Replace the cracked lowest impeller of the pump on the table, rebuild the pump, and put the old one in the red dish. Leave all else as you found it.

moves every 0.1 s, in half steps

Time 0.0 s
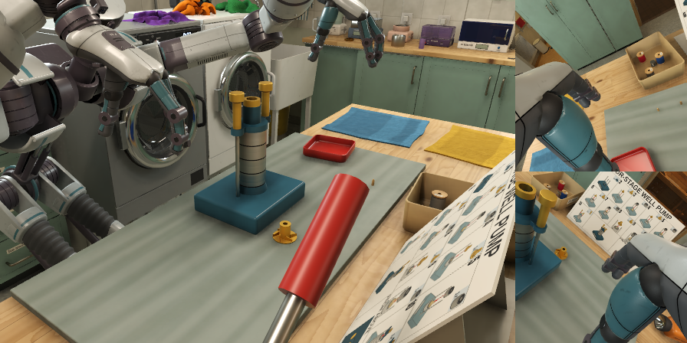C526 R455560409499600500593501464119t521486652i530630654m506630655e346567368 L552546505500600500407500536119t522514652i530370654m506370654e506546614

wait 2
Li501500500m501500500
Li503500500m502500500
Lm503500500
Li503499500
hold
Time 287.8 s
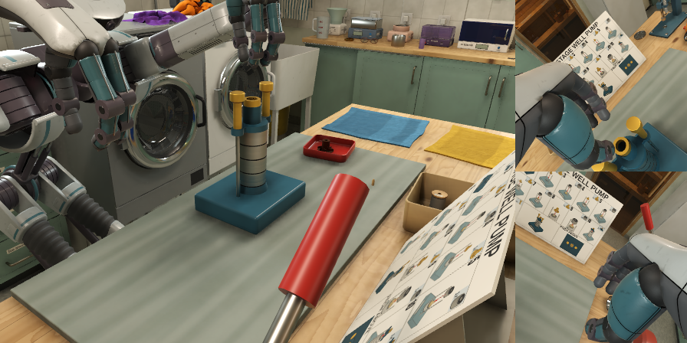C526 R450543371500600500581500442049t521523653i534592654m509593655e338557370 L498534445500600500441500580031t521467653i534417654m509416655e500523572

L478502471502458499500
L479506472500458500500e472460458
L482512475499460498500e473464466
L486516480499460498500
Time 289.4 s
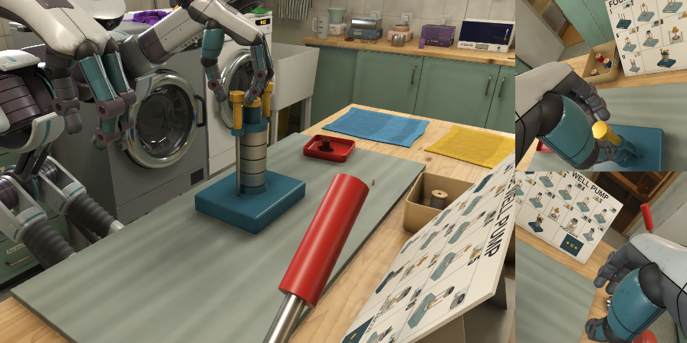C526 R450543371500600500581500442049t521523653i534592654m509593655e338557370 L491549437500600501400500502031t521467653i534417654m509416655e488512548

hold
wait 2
L501500502
L502500504
hold
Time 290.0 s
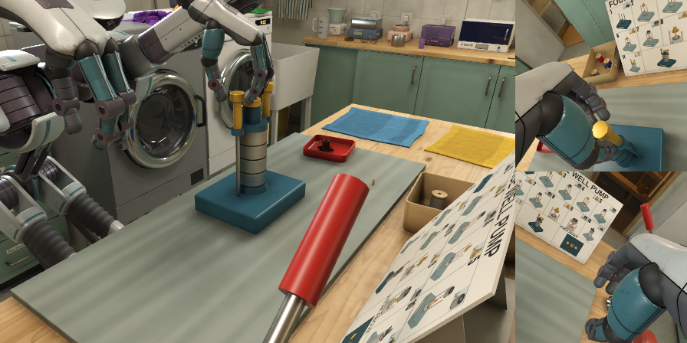C526 R450543371500600500581500442049t521523653i534592654m509593655e338557370 L491549437500600501400500502031t521467653i534417654m509416655e488512549

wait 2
Lt500498500i500501500m500503500
Lt500495500i500504500m500505500
Lm500505500
Lt500496500i500504500m500505500
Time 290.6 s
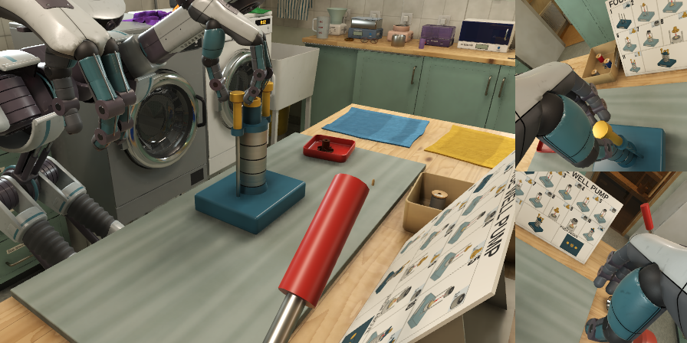C526 R450543371500600500581500442049t521523653i534592654m509593655e338557370 L491549437500600501400500502023t522464653i534420654m509421655e488512549

Lt500496500i500504500m500505500
Lt500499499i499500500m500501499
Lt502481494i498508497m500508496
Lt504465486i497516494m499516492
L500500500500512500500t505457480i497521492m499521490
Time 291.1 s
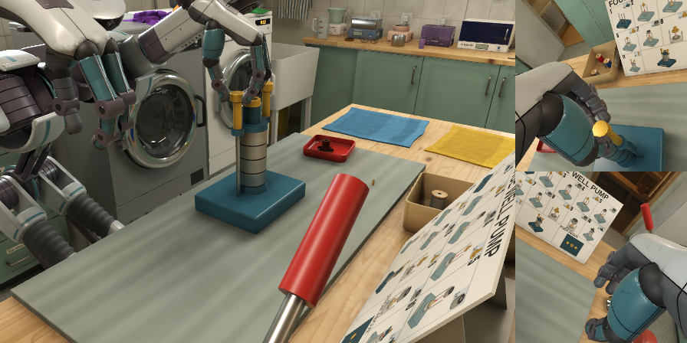C526 R450543371500600500581500442049t521523653i534592654m509593655e338557370 L491549437500600501400500503017t521460652i533422654m509424654e488512549

L501498502498552501500t505459481
L501498502498592501500t505459481i497521492e549540579
L503498503498614501500
L503498501498606501500e551566573
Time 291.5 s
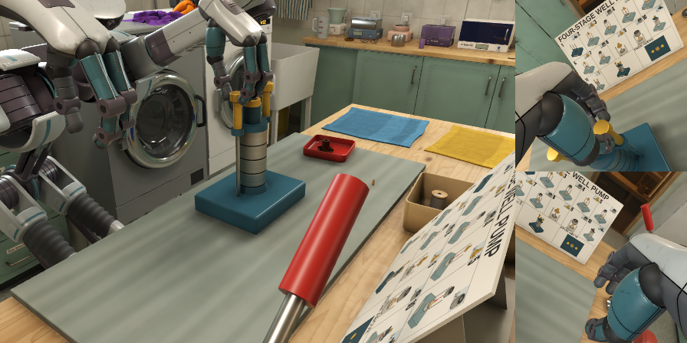C526 R451543371500600500581500442049t521523653i534592654m509593655e338557370 L492549438501600501420500559016t526460652i533421654m510425654e496519561

L502498499498578501500
L497500497500474500500
Lt498459481i498522492m498517492
hold
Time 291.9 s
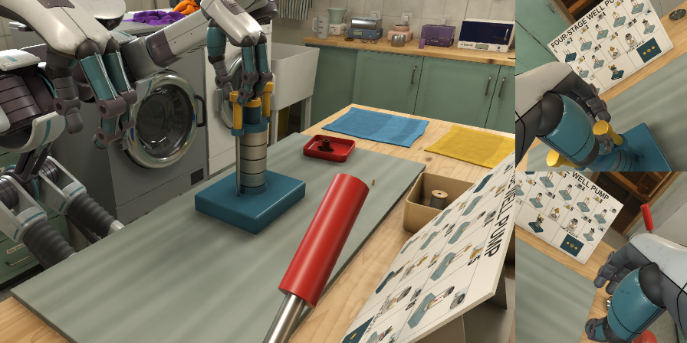C526 R450543370500600500581500442049t521523653i534592654m509593655e338557370 L492549437501600501418500557016t522460652i534422654m509424654e498521562

hold
Li496520493m499520490
Lt501475490i497512496m500512494
Lt500496499i499502499m500502499
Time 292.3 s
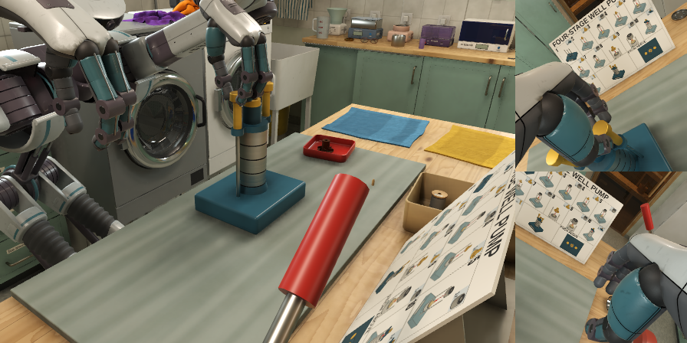C526 R450543371500600500581500442049t521523653i534592654m509593655e338557370 L492549437501600501418500557017t522460652i534422654m509424654e497521562

L500498500t500501500i501500500m500499500
Li500499500
L500488500
L500466500t500500499i500499500m500499500
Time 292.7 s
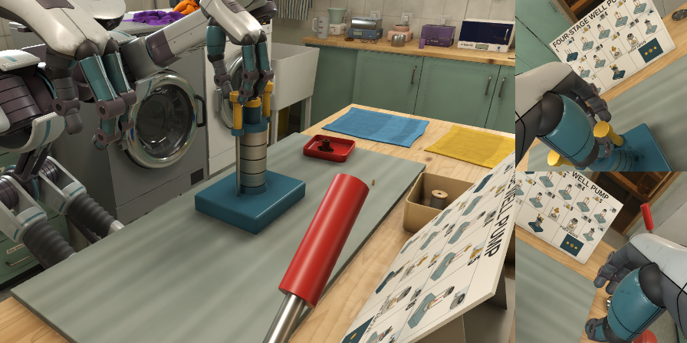C526 R450543371500600500581500442049t521523653i534592654m509593655e338557370 L492548437501600501418500557021t522462653i535420654m508422654e497520562

L505444506t500503500i500496500m500496500
L514432520t500509500i500491500m500491500e488470517
L525438539t499511501i499489500m500489500e494474536
L539458561t499512501i499488500m500489500e506490557
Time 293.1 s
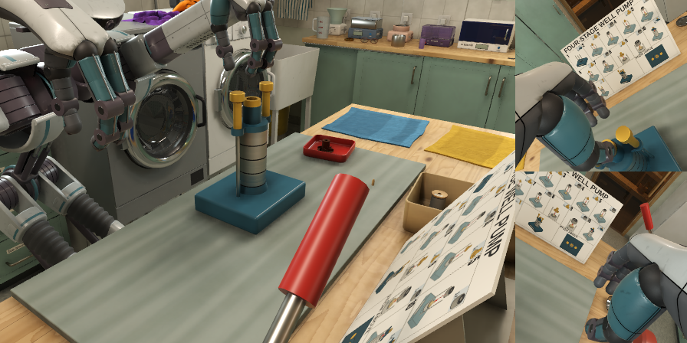C526 R450543370500600500581500442049t521523653i534592654m509593655e338557370 L495536442501600501418500557039t521471653i534411654m508413654e495515564

L551478578i499493500e516508574
L562492591i500497500m501496500e521520589
L565494598i500501500e519522595
L566496600e517524598
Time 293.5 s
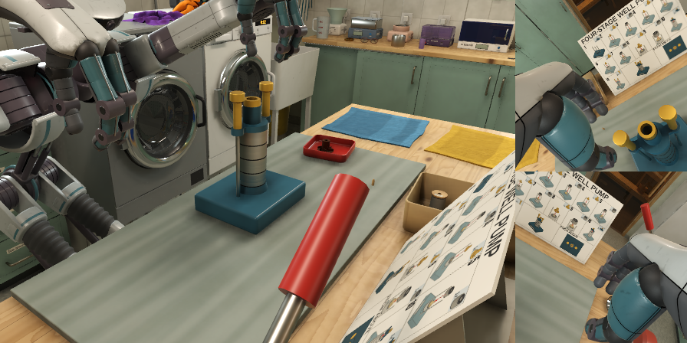C526 R451543371500600500581500442049t521523653i534592654m509593655e338557370 L507534461501600500418500557050t521477653i534406654m509407654e499518581

L563494599501502502500e511524596
L561494593e508524589
L556496584e505524577
L543498564500500500500e503520558
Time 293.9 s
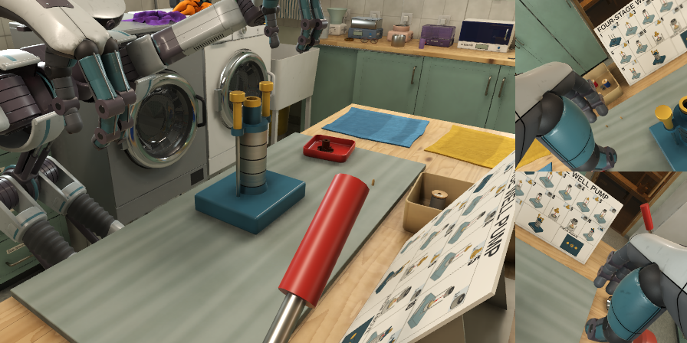C526 R450543371500600500581500442049t521523653i534592654m509593655e338557370 L519533479500600500418500558050t521477653i534407654m509407654e501523599

L529498544e501514539
L514498520e499504518
hold
hold
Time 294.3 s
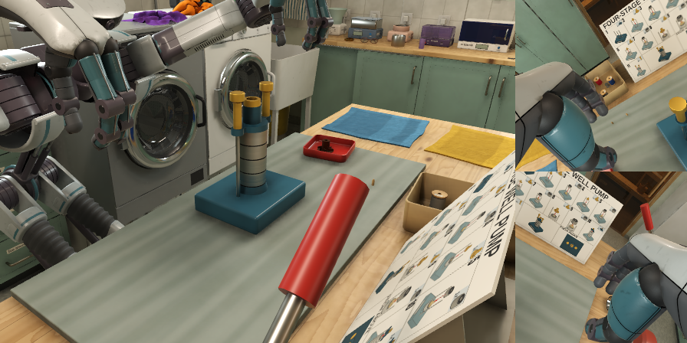C526 R450543371500600500581500442049t521523653i534592654m509593655e338557370 L521532483500600500418500558050t521477653i534407654m509407654e501525604

hold
hold
hold
hold
L500498500
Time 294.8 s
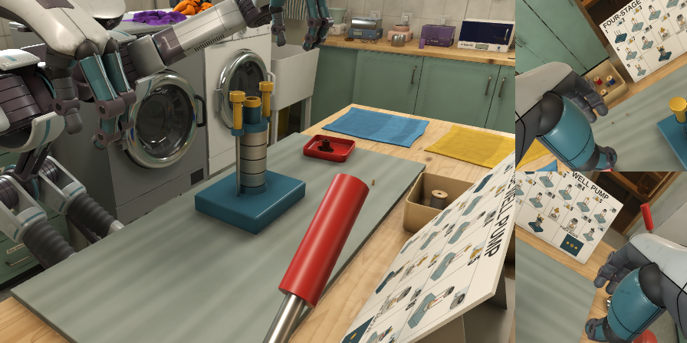C526 R450543371500600500581500442049t521523653i534592654m509593655e338557370 L521533483500600500418500558050t521477653i534407654m509407654e501525604

hold
hold
L501500502
hold
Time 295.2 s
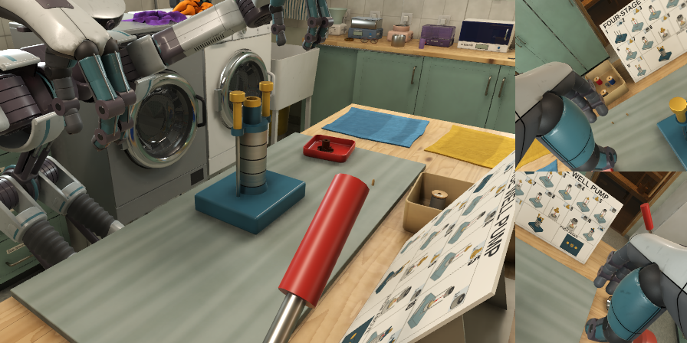C526 R450543371500600500581500442049t521523653i534592654m509593655e338557370 L521532483500600500418500558050t521477653i534407654m509407654e501524604

hold
hold
hold
hold
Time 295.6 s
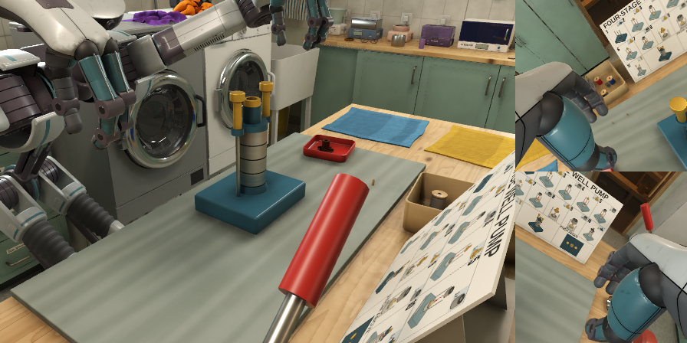C526 R450543371500600500581500442049t521523653i534592654m509593655e338557370 L521532483500600500418500558050t521477653i534407654m509407654e501525604

hold
hold
hold
hold
